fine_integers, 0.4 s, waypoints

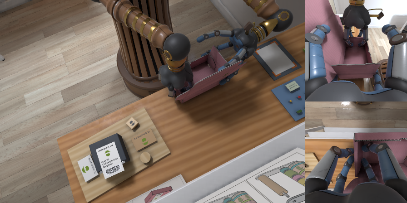R 551 -89 838, 4 0 -100, 69 72 3, 37, tips 0 -21 179, 36 1 179, 2 35 179, -19 -1 180. L 546 81 918, 1 -95 -31, -71 -22 67, 194, tips 0 107 179, 107 0 179, 1 -107 179, -107 -1 178. Base. Camera 837 -270 1601, -33 8 -94, 42 91 -7
55094,-8942,83779,11541,28874,279,3657,0,-2090,17933,3641,108,17934,180,3526,17897,-1896,-58,17965,54606,8111,91762,17788,-7362,5431,19426,0,10705,17884,10702,-5,17864,67,-10681,17853,-10693,-60,17844,0,0,0

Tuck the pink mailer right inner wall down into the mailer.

55104,-8971,83671,11547,28870,247,0,0,1268,15738,-982,6,15039,10,-1009,14953,2428,46,14515,54509,8138,91421,17749,-7309,5383,17966,0,10704,17887,10863,-105,17830,-3341,-7903,18060,-7901,-3060,18046,1,1,0
